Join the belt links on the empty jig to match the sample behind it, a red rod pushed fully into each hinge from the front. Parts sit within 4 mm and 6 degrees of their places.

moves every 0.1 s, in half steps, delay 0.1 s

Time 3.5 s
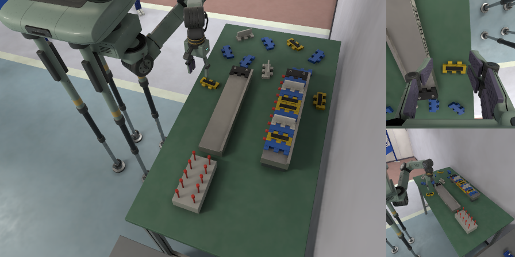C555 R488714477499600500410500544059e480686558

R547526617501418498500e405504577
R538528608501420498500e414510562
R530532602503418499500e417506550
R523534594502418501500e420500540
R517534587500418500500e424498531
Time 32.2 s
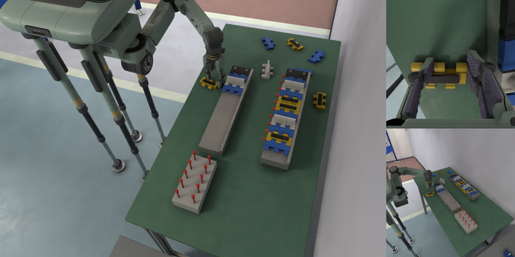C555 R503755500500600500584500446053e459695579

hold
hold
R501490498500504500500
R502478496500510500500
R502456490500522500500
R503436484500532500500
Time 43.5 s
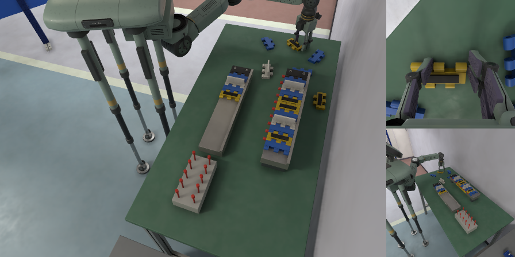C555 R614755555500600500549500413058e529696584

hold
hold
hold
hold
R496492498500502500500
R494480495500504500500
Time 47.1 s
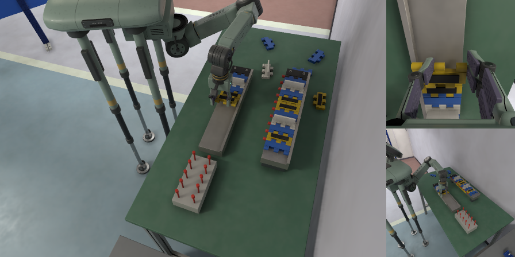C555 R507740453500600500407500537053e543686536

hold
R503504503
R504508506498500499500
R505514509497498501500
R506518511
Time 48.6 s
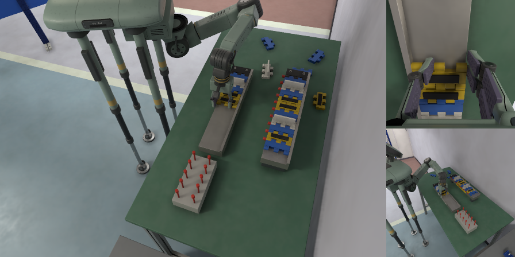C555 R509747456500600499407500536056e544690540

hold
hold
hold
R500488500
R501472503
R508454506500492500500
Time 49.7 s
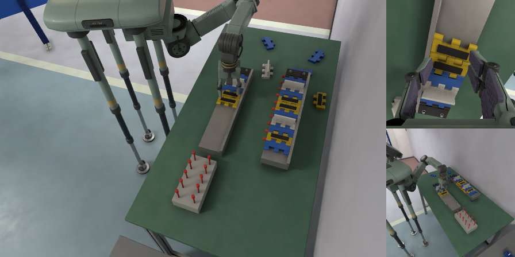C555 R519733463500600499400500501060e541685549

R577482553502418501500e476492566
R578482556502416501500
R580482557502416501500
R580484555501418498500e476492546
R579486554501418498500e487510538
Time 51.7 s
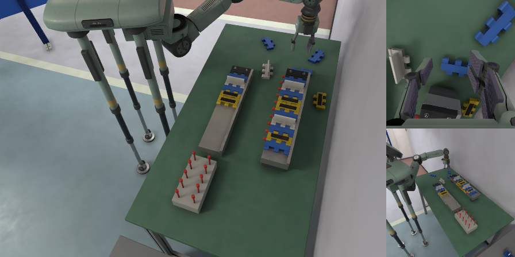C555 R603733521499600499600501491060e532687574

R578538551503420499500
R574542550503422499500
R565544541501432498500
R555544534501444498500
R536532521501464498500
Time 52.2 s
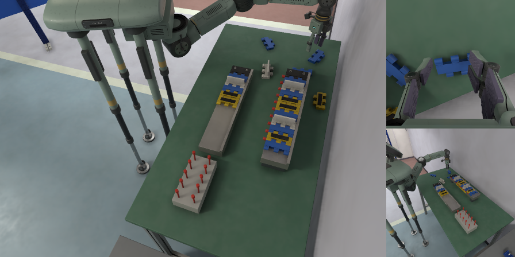C555 R623743534499600500580501560060e539693566

R522520510501480498500
R510508502
R503504499501498498500
hold
hold
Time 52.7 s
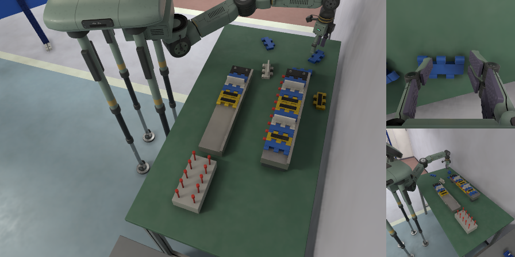C555 R628748538500600500567500574060e542697562

hold
hold
R499500497
hold
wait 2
R500506500
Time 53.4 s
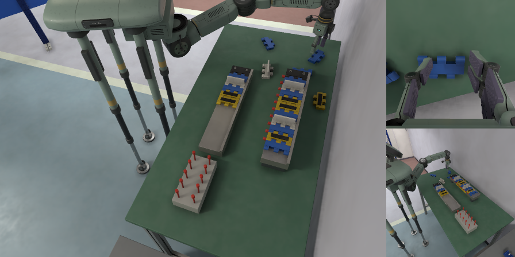C555 R628748538500600500567500574060e542697562

R500514500
R500524500
R500530500
R499528502
R499518502
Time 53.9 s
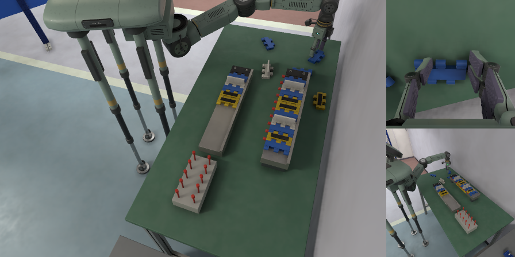C555 R628754538500600500567500574060e542699563

R500508500
hold
hold
R500500500500500500484
hold
hold
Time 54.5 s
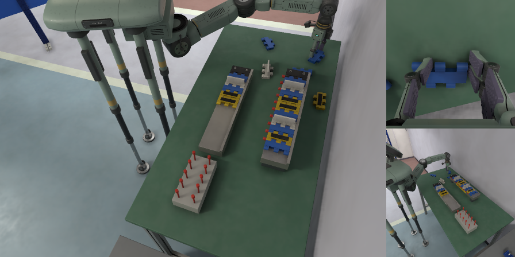C555 R628755538500600500567500574060e542700564

hold
hold
hold
hold
hold
R498492499500502500500
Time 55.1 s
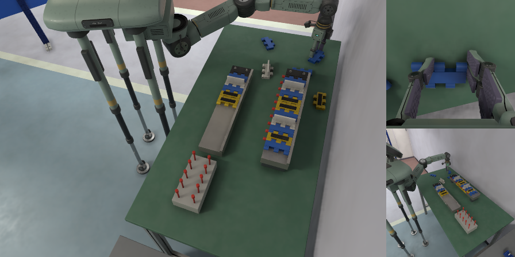C555 R628755538500600500567500574053e542700564

R495480496500506500500
R487458490500514500500
R475442482500526500500
R459434470500542500500
R445436457499554502500
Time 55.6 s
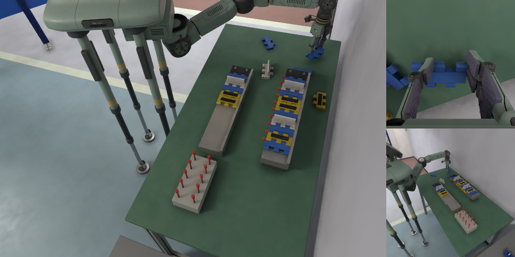C555 R625747535500600500575499566053e540695565

R433446449499566502500
R425452443499576502500
R420456439499580502500
R419458436499584502500
R418462438499584502500
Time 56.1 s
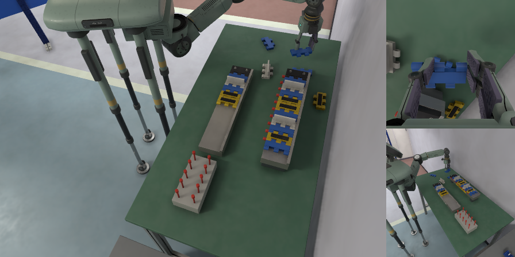C555 R605731520501600500600499500053e533685572

R420464439499582502500
R419466436499582502500
R417474435501582503500
R418486438501582503500
R420494439499582502500
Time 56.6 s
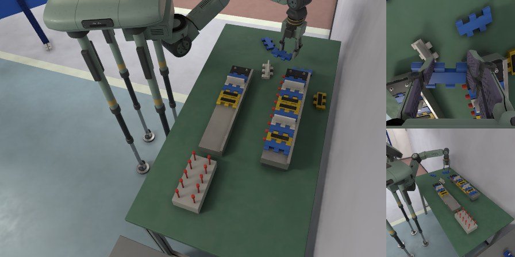C555 R582723503501600501572500430053e529681574

R419500436499582502500
R419504436499582502500
R417508435499584502500
R418510438499584502500
R420510439499580502500
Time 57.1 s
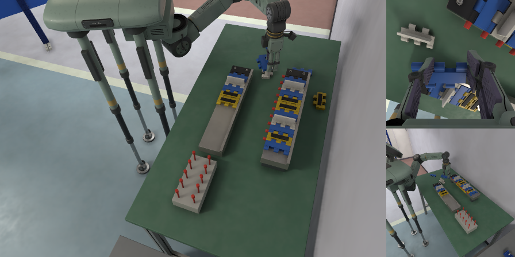C555 R560724487501600500501500400053e532684571

R421512437501580503500
R421512437501582503500
R418514438499582502500e533526443
R420518439497580501500e531528437
R418522438499582502500e530528430
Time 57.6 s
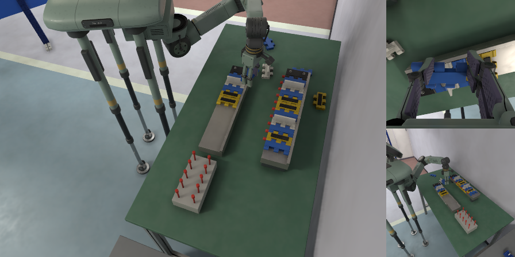C555 R538727470500600500431500427053e540689559

R418526438500582500500
R419530436500582500500e517506426
R420534439499580502500e507494428
R423534442499578502500e508506426
R430532446497570501500
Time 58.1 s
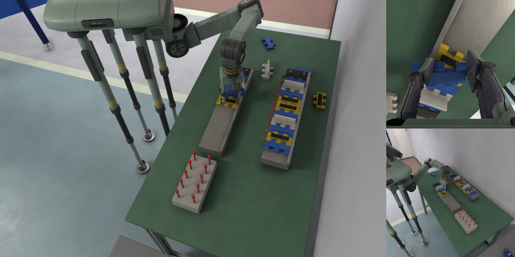C555 R516735453500600501400500497053e545692539

R444526454497558501500
R461518471500540500500
R476510485500522500500
R490504493499510502500
hold
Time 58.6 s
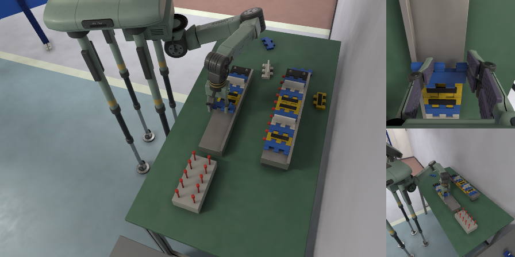C555 R504740445500600500406500535053e546696523

hold
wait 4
R501500503
hold
hold
hold
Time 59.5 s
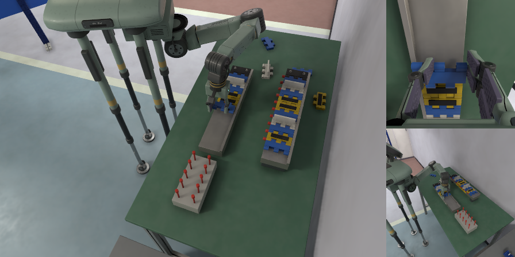C555 R504741445500600500407500537053e546696523

R501502503
R504506506
R504514511
R504518511
R503518508
R500518504
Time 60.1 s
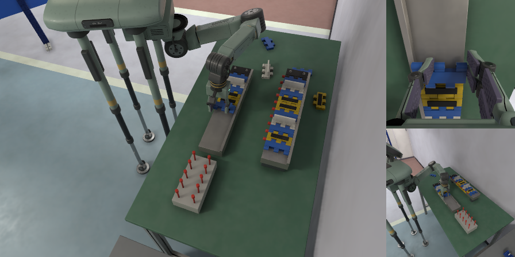C555 R505743447500600500407500537053e547698526

R501514503
R502510501
hold
R500502500
hold
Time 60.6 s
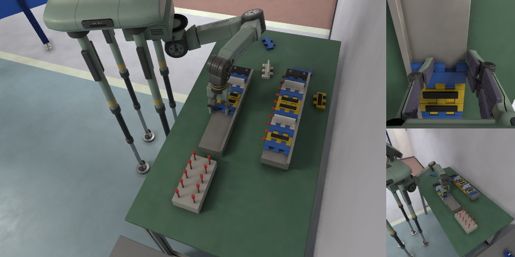C555 R505747447500600500407500537053e547699526

hold
R500500500500500500510
R500500500500500500507
hold
hold
hold
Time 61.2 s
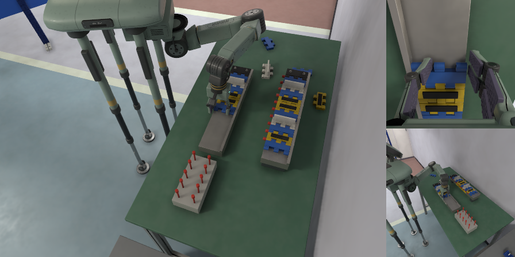C555 R505747447500600500407500537060e547699526

hold
R500488500
R500474500
R505454504500502500500
R512440512500508500500
R535446529500520500500e494476541
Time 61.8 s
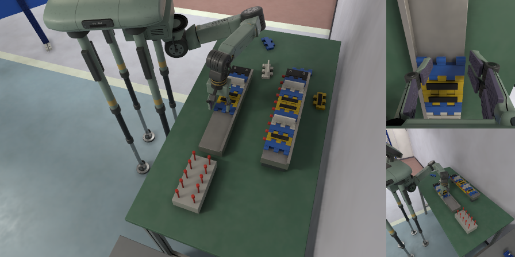C555 R506739448500600500408500538060e547697527

R559464545500534500500e495484568
R580474566500546500500e491488595
R592484578500552500500e483488609
R593488589500554500500e477496613
R586492595501554498500e469500609
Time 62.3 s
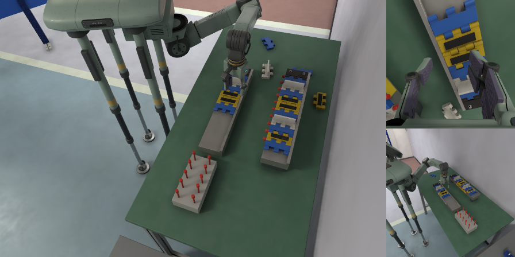C555 R525731464500600499428500570060e544692547

R583500602501556498500e458494610
R574510607501556498500e455504607
R566522614501558498500e448510604
R557532610503556499500e440504596
R556538607503554499500e441510585
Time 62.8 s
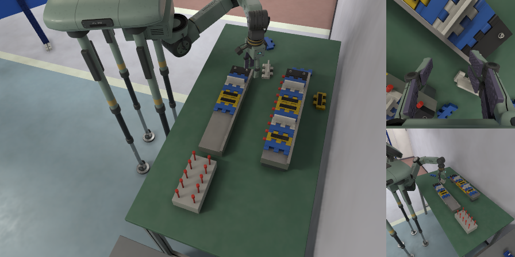C555 R546733493500600499473501596060e533694577

R556540599501552498500e448516569
R553536582501546498500e463524551
R548530564503536499500e473514534
R532520541503524499500e481498518
R520512524501514498500e485488509
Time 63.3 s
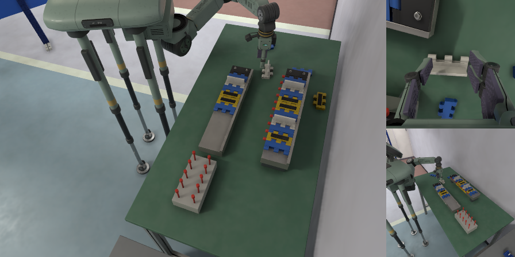C555 R560743515500600500514500599060e521698595

R508504510501506498500e492490503
Re498496499
hold
hold
R501506498
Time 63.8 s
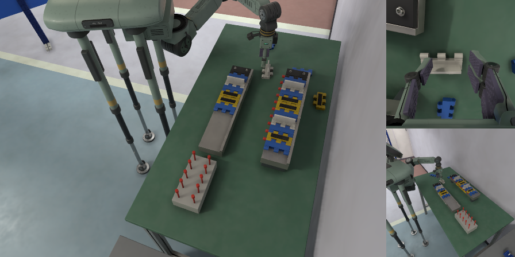C555 R561743517500600500518500598060e519697596

R501514498
R498526499
R498536499499502502500
R500542500
R500538500500500500500
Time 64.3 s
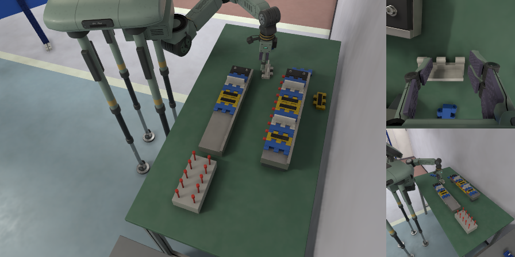C555 R561749517500600500519500598060e519700596

R500526500
R500516500
hold
R500502500
R500500500500500500484
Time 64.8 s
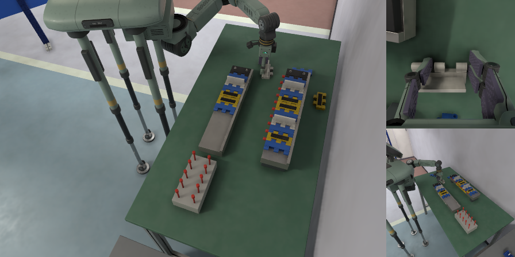C555 R561755517500600500519500598060e520703597

hold
hold
hold
hold
hold
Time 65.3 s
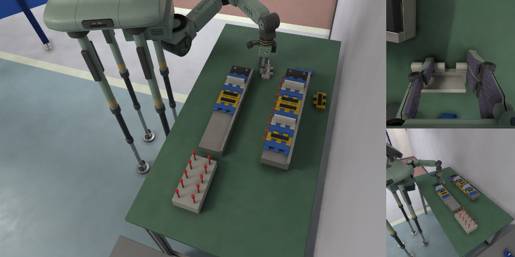C555 R561755517500600500519500598053e520703597

hold
hold
R499492497
R494484493500496500500
R486470483500490500500
R477456469500486500500
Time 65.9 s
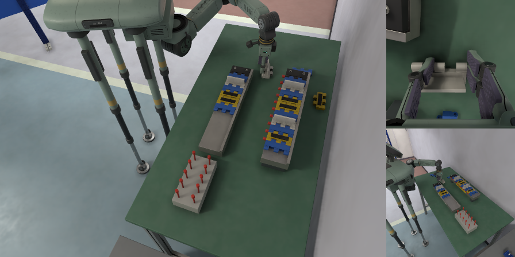C555 R560753516500600500516500599053e520702597

R466446454500480500500
R458442439500472500500
R452440423500464500500
R449442410499460502500
R449448401499458502500e540462424
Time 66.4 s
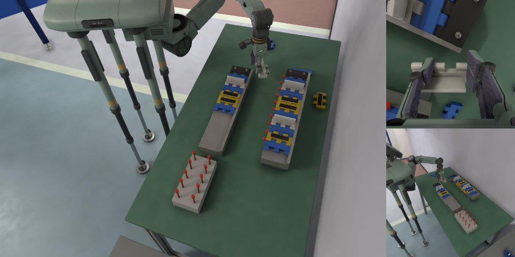C555 R550738500501600501491500600053e524689588

R446454393500456500500e556488411
R438468392500454500500e553492405
R430482395497452501500e543490403
R423498400497452501500e538498403
R417512404498452499500e539510397
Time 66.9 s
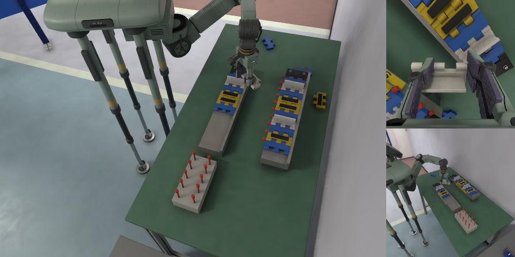C555 R532729471500600500450500586053e535682563

R413524407500452500500e532512393
R413530407499450502500e526516386
R419532408497452501500e518520385
R427534409497454501500e510522383
R442530420498462499500e499510402
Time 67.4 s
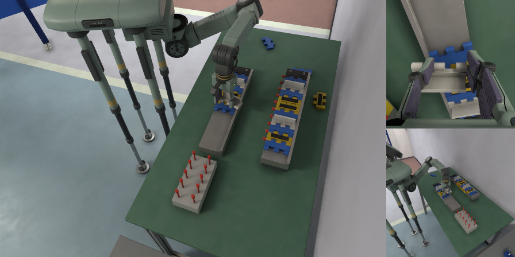C555 R509736446500600501417500556053e543685532

R451526433498468499500e496514419
R469516457497478501500e499520449
R487510476497488501500e503522470
R495504491
hold
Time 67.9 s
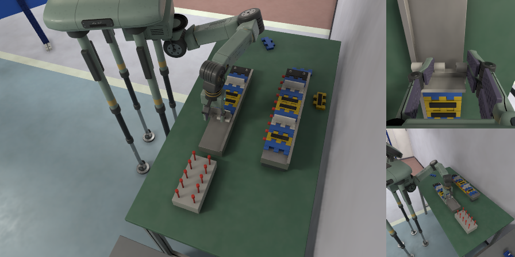C555 R500741433500600500407500537053e543690513

hold
hold
R503502503
R505504509
R507506514500498500500
R507508519
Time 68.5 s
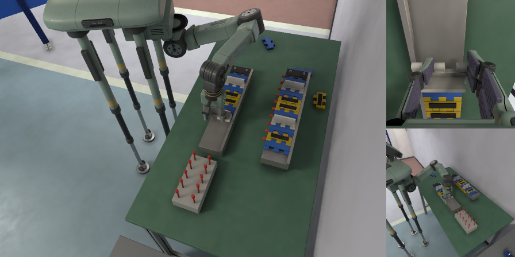C555 R500741434500600499407500537053e543690514

R506512516
R505516513
R503518508
R503518503
R501512503
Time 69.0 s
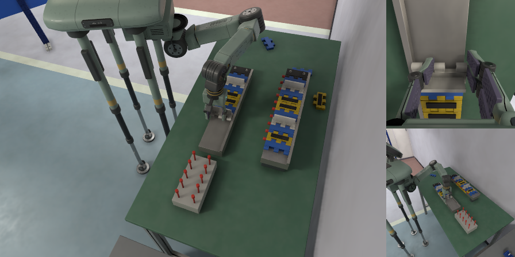C555 R502745438500600499407500536053e544692518

R499508502498500499500
R500504500
hold
hold
R500502500500500500510
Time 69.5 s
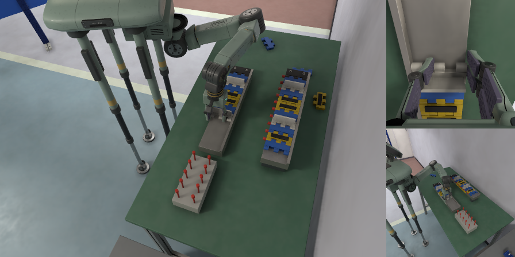C555 R502747438500600499407501536053e545693518

R500502500500500500507
hold
hold
hold
hold
R500486500
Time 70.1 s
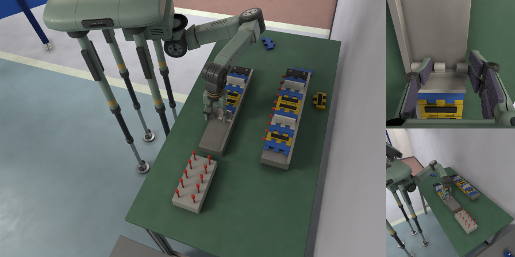C555 R502747438500600499407500536060e545693518

R500468500
R503446503500502500500
R508432512500504500500
R522438534500508500500
R539456558500514500500
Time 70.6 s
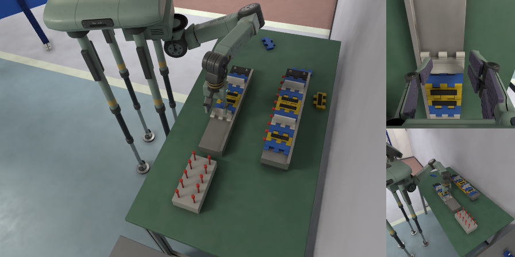C555 R503734440500600499408501538060e543689520

R564474576500520500500
R585486583502526501500
R596492588503526499500e496516608
R599494592503526499500e479494618
R593494598501526498500e470496616
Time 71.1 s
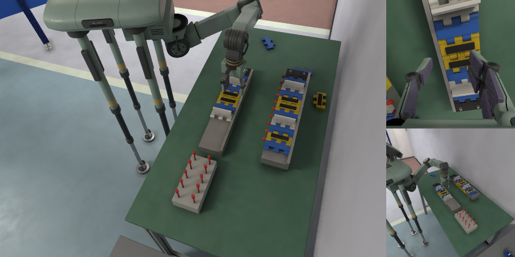C555 R524728462500600499417501556060e545692544

R586498604501524498500e464500611
R578502609503522499500e457502608
R568506615503522499500e444496606
R559512620501524498500e436498605
R550518625501524498500e429502602
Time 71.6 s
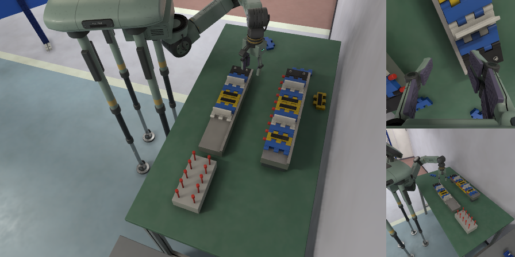C555 R545729491500600499432501574060e534692575

R540522624502522501500e427508592
R532526627502522501500e420512587
R522528629503524499500e410504580
R515530626503526499500e412512572
R517534625503526499500e413508559
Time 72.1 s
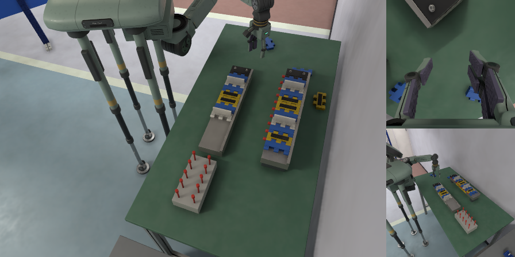C555 R554735525500600499450501587060e513694600

R527536623500526500500e423514548
R540536618500526500500e446526535
R546534605503524499500e462508520
R545532593503522499500e473498512
R537524572503516499500
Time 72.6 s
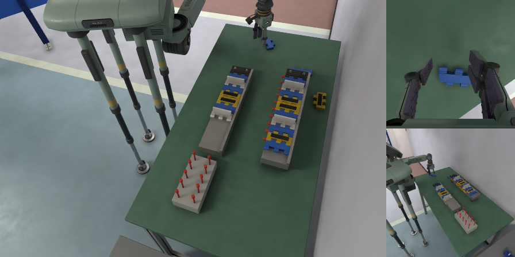C555 R563744554500600499470501595060e494699612

R528516548503510499500
R517510525501506498500
R507504510
hold
hold
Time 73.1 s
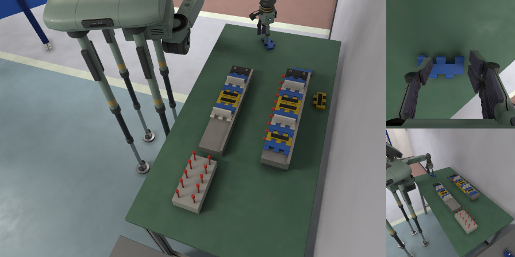C555 R569748566500600500479500598060e492701614

hold
hold
R500506500
R500514500
R500524500
R500530500
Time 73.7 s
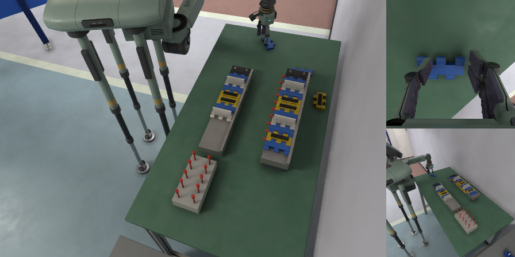C555 R569749566500600500479500598060e492701614

R499528497
R499518497500502500500
R500508500
hold
hold
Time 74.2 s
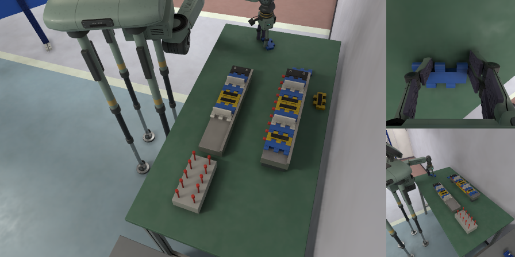C555 R569755566500600500480500598060e493704615

R500500500500500500484
hold
hold
hold
hold
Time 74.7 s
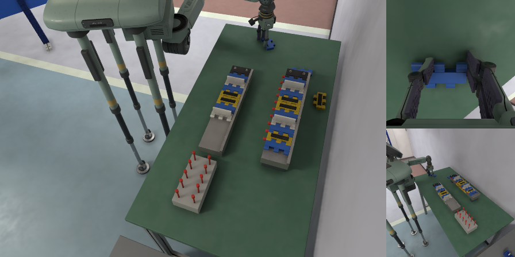C555 R569755566500600500480500598053e493704615

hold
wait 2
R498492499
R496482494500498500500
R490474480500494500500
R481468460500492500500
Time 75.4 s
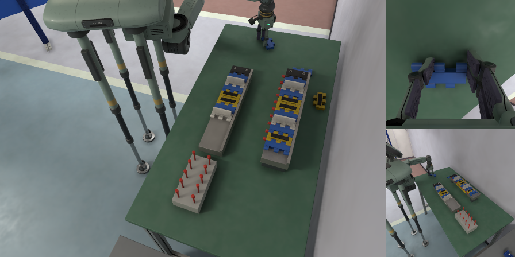C555 R568753566500600500479500598053e492703614

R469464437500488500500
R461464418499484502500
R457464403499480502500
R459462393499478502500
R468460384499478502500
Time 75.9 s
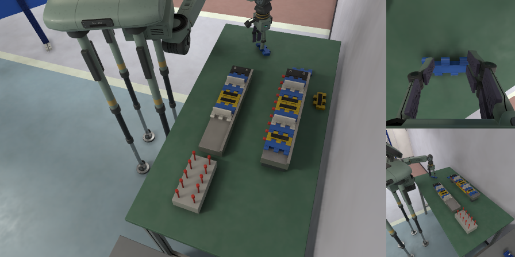C555 R560744548500600501467500594053e496695611

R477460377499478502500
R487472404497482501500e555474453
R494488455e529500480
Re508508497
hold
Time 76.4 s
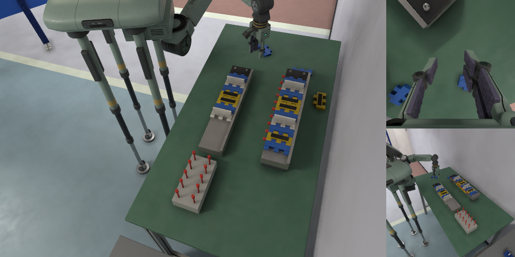C555 R554736523500600501452499588044e508686600

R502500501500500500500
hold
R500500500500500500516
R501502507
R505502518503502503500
